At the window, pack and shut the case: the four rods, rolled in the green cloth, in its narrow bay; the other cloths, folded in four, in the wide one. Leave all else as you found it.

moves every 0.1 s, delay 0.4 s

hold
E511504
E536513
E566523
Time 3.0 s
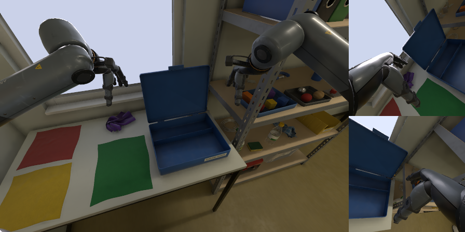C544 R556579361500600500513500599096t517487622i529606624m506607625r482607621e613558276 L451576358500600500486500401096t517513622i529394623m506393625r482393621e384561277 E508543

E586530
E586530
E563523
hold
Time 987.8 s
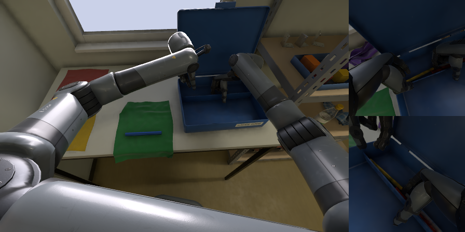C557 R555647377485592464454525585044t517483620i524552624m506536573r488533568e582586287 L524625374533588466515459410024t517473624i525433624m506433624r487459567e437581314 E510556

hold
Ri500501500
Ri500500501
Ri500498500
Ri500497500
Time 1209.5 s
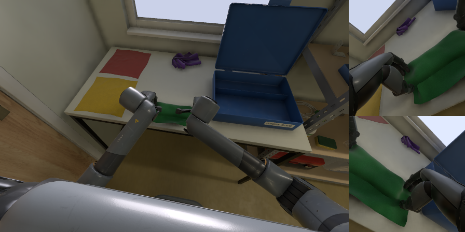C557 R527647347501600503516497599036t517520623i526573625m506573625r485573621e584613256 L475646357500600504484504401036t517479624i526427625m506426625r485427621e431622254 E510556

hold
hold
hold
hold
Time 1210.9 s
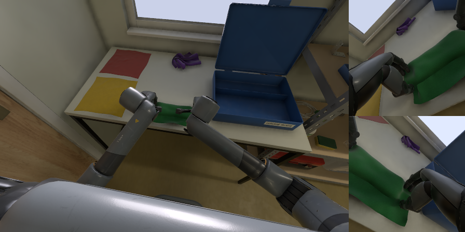C557 R527647348500600503516497599035t517521624i526573625m506573625r485573621e584613256 L475646357500600504484504401036t517480623i526427625m506427624r485427621e431622254 E510556

Rt500505500i499494500m500495500r500496500 Lt500494500i500505500m500505500r500505500
Rt500506500i499494500m500495500r500496500 Lt500494500i500505500m500505500r500505500
R501504501t501506500i499493500m500495500r500496500 Lt500494500i499505500m500505500r500505500
Rt501506500i499493500m500495500r500496500 L500503501t500493499i499506500m500505500r500505500
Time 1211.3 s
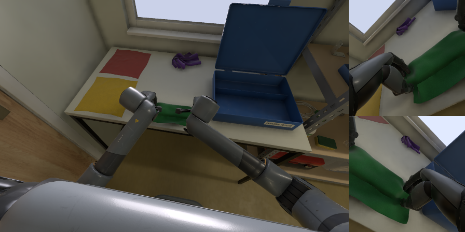C557 R527647348500600503516497599024t516525624i525566625m506566625r486568621e584613257 L475646357500600504484504401029t517478624i525433625m506433625r486433621e431622255 E510556

Rt501507499i499493499m500495499r500496500 Lt500492499i499506500m500505500r500505500
Rt500507499i499492499m500495500r500496500 Li499506500m500505500r500505500
Rt500507500i499492499m500495500r500496500 Lt501495500i499507499m500505500r500505500
Rt500506500m500495500r500496500 Lt501495500i499508499m500505500r500505500
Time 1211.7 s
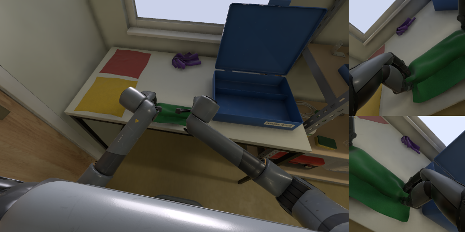C557 R527647348500600503516497599013t516530624i525559625m506560625r486563621e584613257 L475646357500600504484504401018t516473624i525438625m506439625r486439621e431622255 E510556

Ri500494499m500495500r500495500 Lt500495500i499508499m500505500r500505500
Rt501501499m500495500r500495500 Lt500494500m500505500r500505500
Ri500497499m500494500r500495500 Lt500493500i500502499m500506500r500505500
Rt501512497i500494498m500497498r501493500 Lt501494499i500502499m500503499
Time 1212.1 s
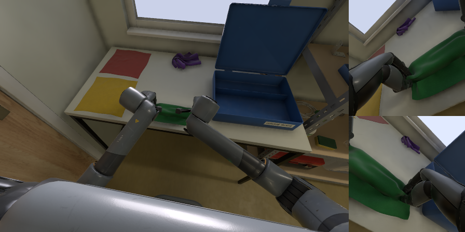C557 R527647348500600503516497599002t516535624i524553625m506555625r486558621e584613257 L475646357501600504484504401006t517467624i524444625m506445625r487445621e431622254 E510556

R500504499t503523493i499490496m500496497 Lt502484495i499510497m500505498
Rt504532487i499485493m500494495 Lt503475490i499516494m500508496
Rt504532487i499484493 Lt504469487i498519492m500510495
hold
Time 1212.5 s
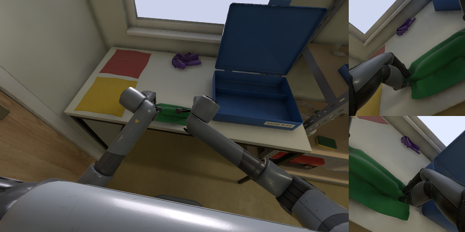C557 R527647348500600503516497599001t516533624i524550625m506550626r487552621e584613257 L475646357501600504484504401001t516465625i524448625m506449626r487451621e431622254 E510556

R501504501
hold
R501504501
L500503500
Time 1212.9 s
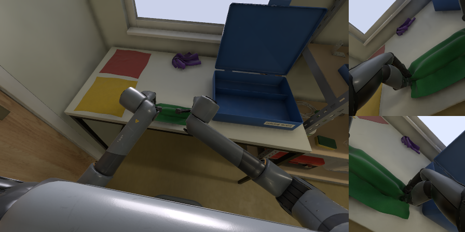C557 R527647348500600503516497599000t516537624i524551625m506553625r487548621e584613257 L475646357500600504484504401000t516464624i524450625m506449625r487452621e431622254 E510556

R500504501
hold
R501504502 L500503501
hold
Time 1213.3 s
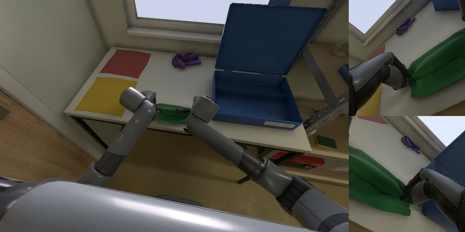C557 R527647348500600503516497599000t515537624i524551625m506554625r487548621e584613257 L475646357501600504484504401000t516464624i524450625m506449625r487452621e431622254 E510556

hold
R500504501 L501503500
R500504502
hold
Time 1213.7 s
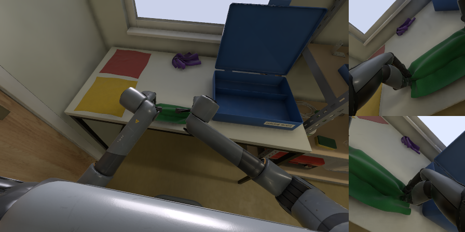C557 R527647348500600503516497599000t515537624i524551625m506554625r487548621e584613257 L475646357500600504484504401000t515464624i524450625m506449625r487452621e431622254 E510556

hold
hold
hold
hold
hold
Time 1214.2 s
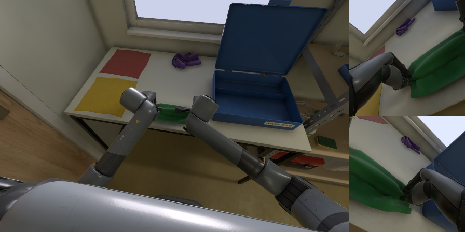C557 R527647349501600503516497599000t515537624i524551625m506554625r487548621e584612257 L476646357500600504484504401000t515464624i524450625m506449625r487452621e431622254 E510556

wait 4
R501503501 L500502501
R501502501 L500501501
R501500501 L500500502
R500498501 L500497502
R500496501 L500495502
R500494501 L500494502
R500493501 L500494502
R500493501 L500494502
R500493501 L500493501
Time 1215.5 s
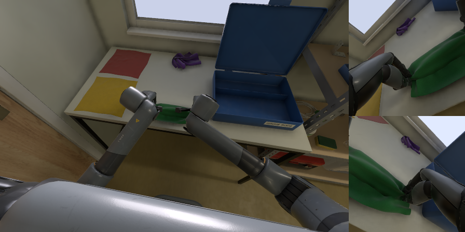C557 R527646349501600503516497599000t515537624i524551625m506554625r487548621e584612257 L476645357500600504484504401000t515464624i524450625m506449625r487452621e431622254 E510556

R500494501 L500493501
R500494501 L501494502
R500494501 L501494502
R500494501 L500494502
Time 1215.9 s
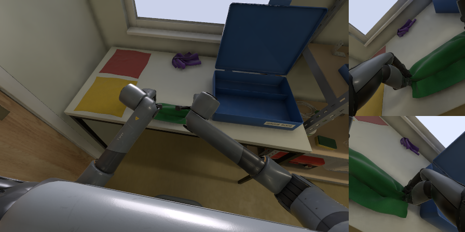C557 R527644349501600503516497599000t515538624i524551625m506554625r487548621e584612258 L476643358500600504484504401000t515463624i524449625m506450625r487452621e432622256 E510556

R500495501 L500495501
R500496500 L500496501
R501497500 L500497501
hold
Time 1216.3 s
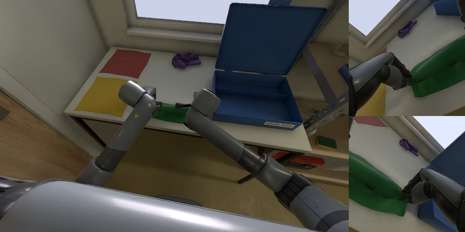C557 R527641349501600503516497599000t515538624i524551625m506554625r487548621e584612259 L476640358500600504484504401000t515463624i524450625m506450625r487452621e432622257 E510556

hold
hold
hold
hold
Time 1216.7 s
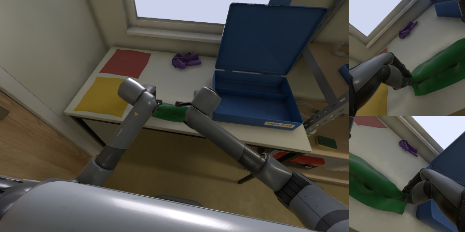C557 R527639350501600503516497599000t515538624i524551625m506554625r487548621e583611259 L476638359500600504484504401000t515463624i524450625m506450625r487452621e432622258 E510556

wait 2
R500499500 L500499500
R500497500 L500497500
R499495500 L500495500
R500494500 L500494500
R500493500 L500493501
R500492500 L500492501
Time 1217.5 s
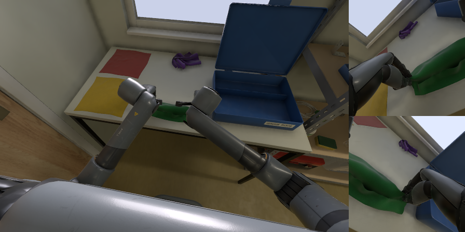C557 R527639350501600503516497599000t515538624i524551625m506554625r487548621e584611259 L476638359500600504484504401000t515463624i524450625m506450625r487452621e432622259 E510556

R500492500 L500491501
R500492500 L500491500
R500492500 L500492500
R500492500 L500492501
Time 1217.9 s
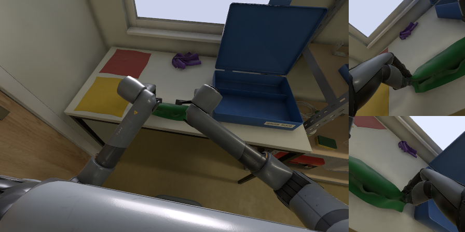C557 R527637350501600503516497599000t515538624i524551625m506554625r487548621e583611260 L476636359500600504484504401000t515463624i524450625m506450625r487452621e432622260 E510556

R500492500 L500492501
R500493501 L500493501
R501495501 L500495500
R501496500 L500496500
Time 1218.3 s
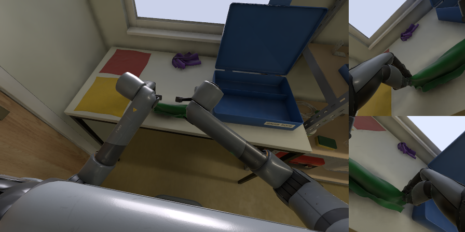C557 R527634350501600503516497599000t515538624i524551625m506554625r487548621e583610261 L476633359500600504484504401000t515463624i524449625m506450625r487452621e433621261 E510556

hold
hold
hold
hold
